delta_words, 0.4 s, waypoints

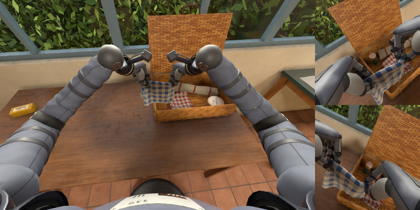R 66 374 416, -28 96 -3, -13 0 99, 4, tips 8 42 123, 21 49 125, 4 72 124, -12 55 121, -28 89 109. L -48 373 417, 30 95 -4, -15 0 -99, 0, tips 17 -35 125, 25 -50 126, 4 -50 126, -12 -48 122, -27 -49 109. Base. Head 0 52. Camera 666, 0 79 62, 100 0 0

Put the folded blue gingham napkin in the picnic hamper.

R right 152 up 1 away 39 ccw 7 close 4t508506498i499492497m500500500r500500500l500502499 L right 152 away 25 ccw 7 tipleft 1 close 1t501475491i494514494m500507496r500501499l500499500
